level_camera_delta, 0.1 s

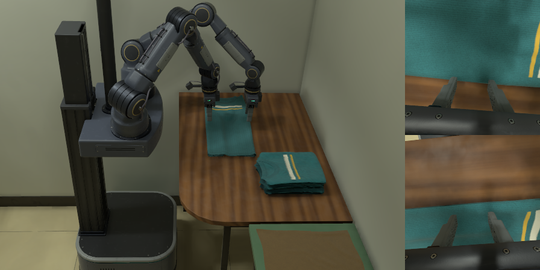R 66 1109 1767, 4 100 1, -4 0 100, 52. L 242 1109 1773, -3 100 0, -4 0 100, 52. Base. Camera 1163, 2 57 82, 100 -3 0

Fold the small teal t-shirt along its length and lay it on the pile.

R500517500500500500500 L500517500500500500500 B500500500
